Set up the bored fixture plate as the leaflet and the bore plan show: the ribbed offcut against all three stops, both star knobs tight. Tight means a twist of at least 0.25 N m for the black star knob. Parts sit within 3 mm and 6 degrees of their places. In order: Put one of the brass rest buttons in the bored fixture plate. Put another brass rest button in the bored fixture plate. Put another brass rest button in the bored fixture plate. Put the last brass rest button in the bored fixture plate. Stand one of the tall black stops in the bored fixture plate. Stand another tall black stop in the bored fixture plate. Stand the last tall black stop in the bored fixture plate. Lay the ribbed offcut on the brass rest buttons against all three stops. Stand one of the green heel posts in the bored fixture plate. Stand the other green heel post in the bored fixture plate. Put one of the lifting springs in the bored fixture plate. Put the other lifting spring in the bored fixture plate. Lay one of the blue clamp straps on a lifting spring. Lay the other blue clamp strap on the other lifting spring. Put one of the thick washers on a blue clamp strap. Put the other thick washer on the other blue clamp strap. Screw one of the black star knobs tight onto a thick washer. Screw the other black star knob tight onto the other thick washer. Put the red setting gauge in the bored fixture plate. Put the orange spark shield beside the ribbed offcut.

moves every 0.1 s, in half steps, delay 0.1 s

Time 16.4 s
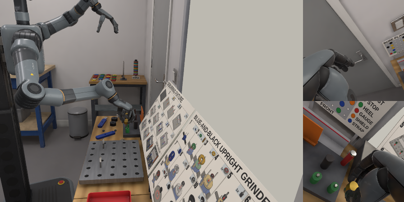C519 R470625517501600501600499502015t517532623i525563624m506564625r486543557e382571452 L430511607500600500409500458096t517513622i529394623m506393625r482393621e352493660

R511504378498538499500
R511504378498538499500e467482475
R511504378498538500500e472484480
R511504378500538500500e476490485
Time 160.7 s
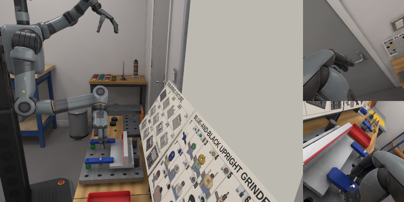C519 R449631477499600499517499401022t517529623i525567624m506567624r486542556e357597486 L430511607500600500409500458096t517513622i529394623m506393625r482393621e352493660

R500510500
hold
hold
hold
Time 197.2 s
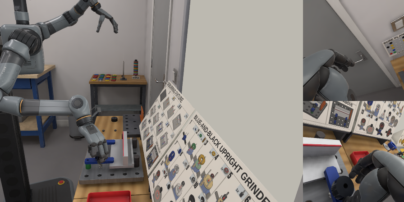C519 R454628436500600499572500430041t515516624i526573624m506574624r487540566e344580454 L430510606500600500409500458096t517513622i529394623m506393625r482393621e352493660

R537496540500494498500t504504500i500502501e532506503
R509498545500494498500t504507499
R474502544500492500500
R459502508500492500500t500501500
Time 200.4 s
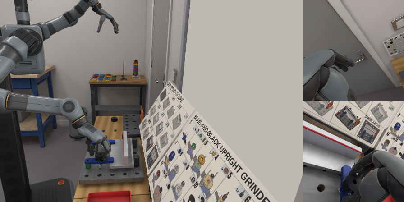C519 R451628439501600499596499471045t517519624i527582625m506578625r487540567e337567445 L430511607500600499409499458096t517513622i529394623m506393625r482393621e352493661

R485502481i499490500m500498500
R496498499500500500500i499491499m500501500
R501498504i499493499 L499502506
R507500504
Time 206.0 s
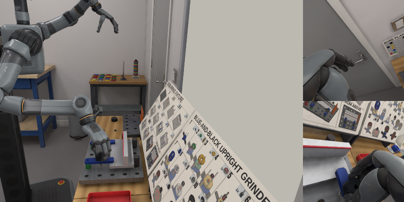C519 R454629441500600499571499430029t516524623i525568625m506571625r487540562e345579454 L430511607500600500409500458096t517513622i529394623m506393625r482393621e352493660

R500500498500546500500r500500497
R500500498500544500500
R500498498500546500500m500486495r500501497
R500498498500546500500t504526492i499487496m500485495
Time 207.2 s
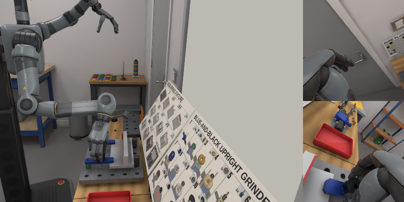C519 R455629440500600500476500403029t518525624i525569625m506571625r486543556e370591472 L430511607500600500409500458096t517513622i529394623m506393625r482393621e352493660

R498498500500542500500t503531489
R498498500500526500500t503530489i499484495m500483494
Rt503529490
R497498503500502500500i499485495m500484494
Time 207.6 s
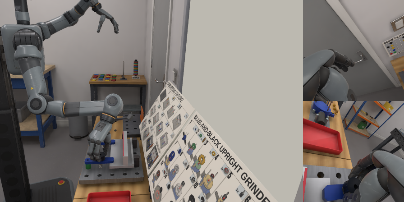C519 R455629440499600500453499412029t518525623i525568625m506571625r486543556e378591477 L430511607500600500409500458096t517513622i529394623m506393625r482393621e352493660

Rt502528490
hold
Rt501521494i499489497m500488496
Rt500507499i500496499m500496499
R498496500500496500500t500499500i500501500m500501500
R496496501500490500500t500499500i500501500m500501500
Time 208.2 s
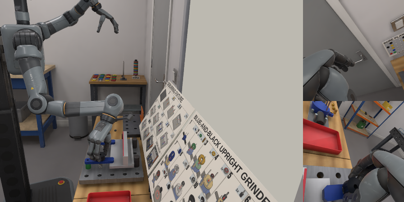C519 R455629440499600500452499412030t518524624i526569625m506571625r486543556e379591477 L430511607500600500409500458096t517513622i529394623m506393625r482393621e352493660

R496496501500480500500t500499500i500502500m500502500
R496498501500450500500t500499500i500502500m500502500e446500466
R498498500500420500500t500494500i500505500m500505500r500499502
R498498500500406500500t499494500i500505500r500499505
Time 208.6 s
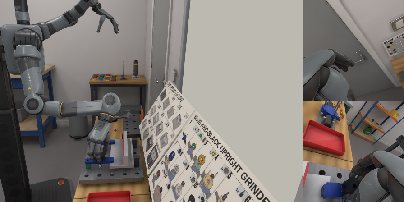C519 R455628440499600499469499405035t518522624i526572625m506574625r486543556e373591474 L430511607500600500409499458096t517513622i529394623m506393625r482393621e352493660

R499500502502404500500i500503500m500501500r500499505e407476439
R499500504502404501500t499499500r500499505
R499500504500404502500r500499505
R499498502500404500500t500501500r500499504e427444436
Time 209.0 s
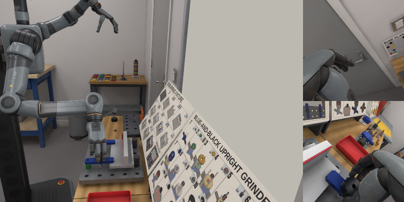C519 R454628440499600499537499407044t517516624i526576625m506577625r487542562e354586462 L430510607500600500409500458096t517513622i529394623m506393625r482393621e352493660

R499498502502402500500t500501500r500499503
R499498502502402500500r500499502
R498498500502404500500
R498498500502406500500
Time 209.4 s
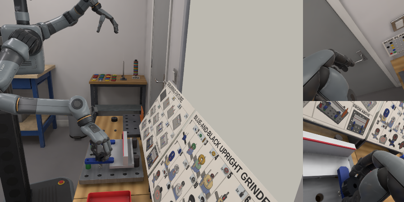C519 R454629441499600498589500454043t517517624i526576625m506576625r487540566e342573448 L430510607500600500409500458096t517513622i529394623m506393625r482393621e352493660

R498498500502414500500
R500496500503444497500e523406451
hold
hold
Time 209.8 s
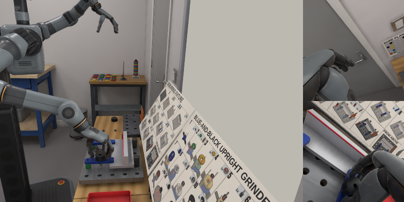C519 R453629441500600499599500510042t517517624i526576625m506576625r487540567e344551435 L430510607500600500409500458096t517513622i529394623m506393625r482393621e352493660

hold
hold
hold
R502502500t500505500i499495500m500494500
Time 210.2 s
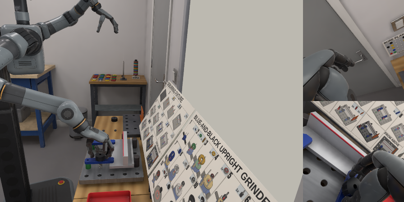C519 R453629441501600500599499511042t517517624i526576625m506576625r487540567e344550434 L430510607500600500409500458096t517513622i529394623m506393625r482393621e352493660

R504504501500504500500t500511500i499489500m500489500
R504502501500510500500t500505499i500497499m500497499
R500500500500518500500t501515496i500494498m500494497r500500498
R500500500500526500500t503528491i499490497m500489495r500500497
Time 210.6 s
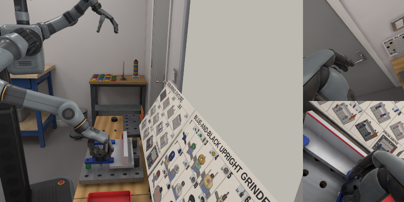C519 R453629441501600500600499506033t517521624i526570625m506571625r487540567e344552435 L430510607500600500409500458096t517513622i529394623m506393625r482393621e352493660

R502498500500534500500t504534488i499485496m500483494
R502498500498540500500r500500497
R502498500498544499500t504534487i499483495m500482493r500500497
R502498500500546498500
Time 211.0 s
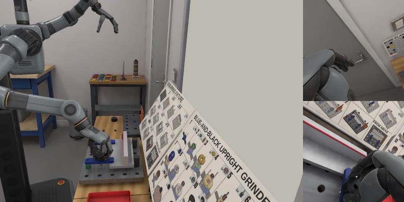C519 R454629441500600499598499480029t517524623i526569624m506571624r487540563e341563441 L430510607500600500409500458096t517513622i529394623m506393625r482393621e352493660

R502498500500548500500m500482493r500500497e507546535
R502498500500548500500
R502498500500548500500
R502498500500546500500t506534487r500501498
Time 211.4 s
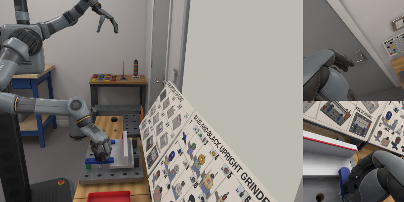C519 R454629441500600500585499447029t516524623i525569624m506571624r487540560e342574449 L430511607500600500409500458096t517513622i529394623m506393625r482393621e352493660

R501498498498546499500
R501498498498548499500
R501498498500548500500r500501499e533528527
R500498498500548500500
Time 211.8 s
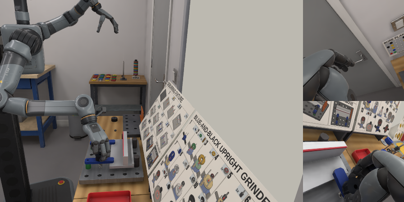C519 R454629441500600499561499421029t516524623i525568624m506571624r487541558e347582457 L430511607500600500409500458096t517513622i529394623m506393625r482393621e352493660

R500498498498548500500
R500498498498546500500i499485496r500501499
R500498498500546500500
R500498498500548500500e544514526
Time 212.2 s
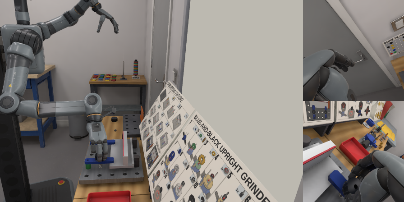C519 R455629441500600499530499405029t515524623i525568624m506571624r486542557e355587463 L430511607500600500409500458096t517513622i529394623m506393625r482393621e352493660

R500498498500548500500
R500498498498548500500t508533488
R498498499498546500500
R498498499500536500500
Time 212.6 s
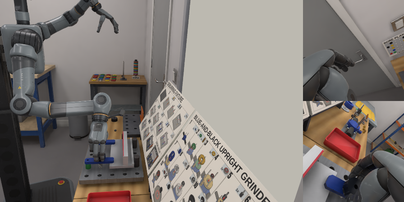C519 R455629440499600499491499400029t514524623i525568624m506571624r486543557e367590471 L430511607500600500409500458096t517513622i529394623m506393625r482393621e352493660

R498498499500524500500t510532489i499486496m500482494
R496498499500518500500
R496498499500518500500t511531489i499487496m500483493
R496498499500518500500
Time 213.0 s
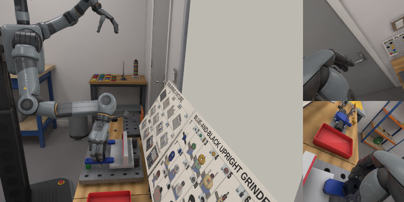C519 R455629440499600500479499402029t514524623i525568624m506571625r486543557e370591473 L430511607500600500409500458096t517513622i529394623m506393625r482393621e352493660

R498498500500518500500
R498498500500518500500m500484494
R496498501500518500500
R496498501500518500500
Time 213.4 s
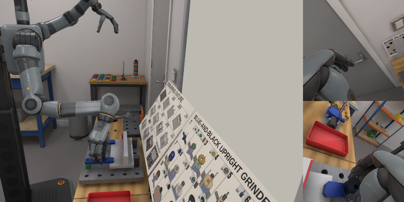C519 R455629440499600500467499406029t515524623i525568624m506571625r486543557e374591475 L430511607500600500409500458096t517513622i529394623m506393625r482393621e352493660

R496498501500518500500
R498498500500494500500t511532489m500483494
hold
hold
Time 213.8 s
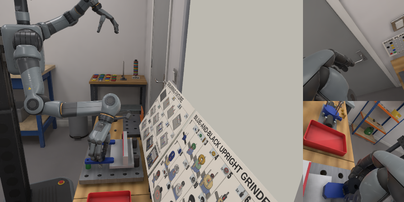C519 R455629440499600500466499406029t516524623i525568624m506571625r486543557e375591476 L430511607500600500409500458096t517513622i529394623m506393625r482393621e352493660

hold
hold
R498498500500516500500
R496496499500528500500
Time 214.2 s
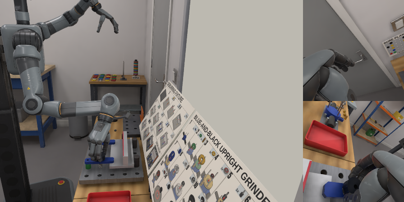C519 R455629440499600500465500406029t517524623i525568624m506571625r486543557e374591475 L430511607500600500409500458096t517513622i529394623m506393625r482393621e352493660

R496496501500524500500
hold
Rt505529489m500482493
hold
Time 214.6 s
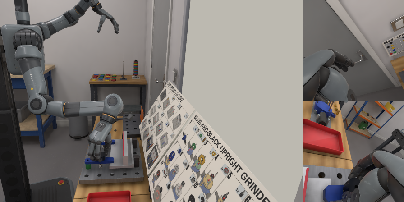C519 R455629440499600500454500411027t521526623i525567624m506571625r486543557e378591478 L431511606500600500409499458096t517513622i529394623m506393625r482393621e352493660

Rt502521493i499491497m500487495
Rt501507499i500497500m500495499
R492494502t500499500i500501500m500501500
R489494505500494500500t500499500i500501500m500501500
R489494505500480500500t500499500i500502500m500502500
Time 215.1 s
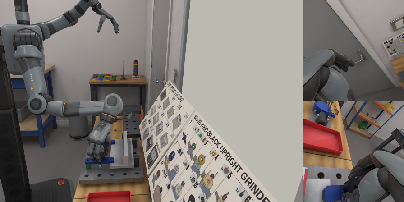C519 R455628440499600500456500410032t522522624i526569624m506572625r486543557e377591477 L430511607500600500409500458096t517513622i529394623m506393625r482393621e352493660

R493496504500448500500t499499500i500501500m500503500
R495500503500418502500t499495500i500504500m500506500r500499502e415494447
R497500503500402502500t497495500i501506500m500503500r500499505
R497500503500398502500t496495500i501506500r500498506
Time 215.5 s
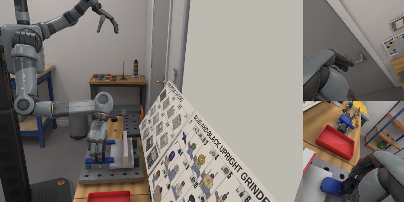C519 R454628440499600499497499400039t521519624i526573625m506577625r487542558e367591472 L430511607500600500409499458096t517513622i529394623m506393625r482393621e352493660

R497500505500396500500t497499500i500503500r500498506
R499500504502404500500i500500501r500499505e418452436
R499500504502438500500i500499500m500499500r500500504
Rt499501500
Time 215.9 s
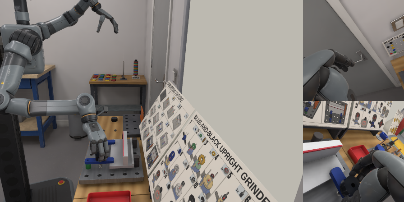C519 R453628440499600499562499421043t518517624i526577625m506577625r487540565e348583458 L430511607500600500409500458096t517513622i529394623m506393625r482393621e352493660

hold
R500500502
hold
hold
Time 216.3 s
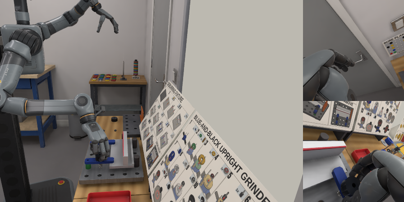C519 R453628441500600499565499424042t517518624i526576625m506576625r487540566e346582456 L430511607500600500409500458096t517513622i529394623m506393625r482393621e352493660

R501502498t500506500i499495500m500494500
R505504497500504500500t500511500i499489500m500489500
R506504499500510500500t501509499i500496500m500496499r500500499
R502502501500518500500t502518495i499493498m500493497r500500497
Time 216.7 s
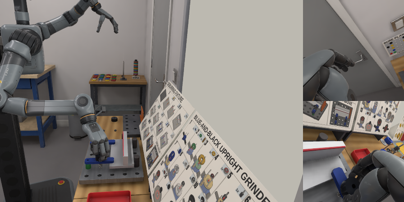C519 R454628440500600499563499423032t516522624i526571625m506570625r487540566e346582457 L430510607500600500409500458096t517513622i529394623m506393625r482393621e352493660

R500502502500526500500t504531489i499488496m500488494
R502502500500534500500t505533488i499485496m500485494r500500497
R501500498500540500500t506535487i499482495m500482493r500500497
R501500498500544500500t509534487m500481493
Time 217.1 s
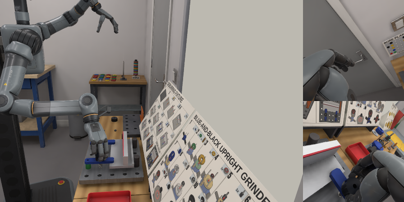C519 R454629441500600500546500411029t512525623i526570624m506571624r487541563e351585461 L430511607500600500409500458096t517513622i529394623m506393625r482393621e352493660

R501500496500544500500i499484496r500500497
R499500496500544500500t514535487r500500497e538512522
R498500499498534500500
R498500500500492500500t516535487i499486496m500482494r500501497
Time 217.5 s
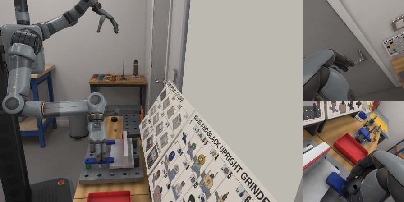C519 R455629440500600499516499401029t508524623i525568624m506571624r487541559e360589467 L430511607500600500409500458096t517513622i529394623m506393625r482393621e352493660

hold
Rt516535487
R500500498t515535487r500501499
hold
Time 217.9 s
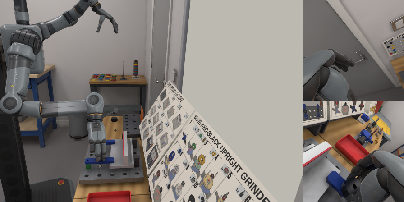C519 R454629440500600500525500403029t511524623i526569624m506570624r487542557e357588465 L430510607500600500409500458096t517513622i529394623m506393625r482393621e352493660

R502500500500502500500t511526492i499489497m500488496
Rt503508499i500497499m500496499
R502498500t500499500i500501500m500501500r500499501
Rt500499500i500501500m500501500 L500500500
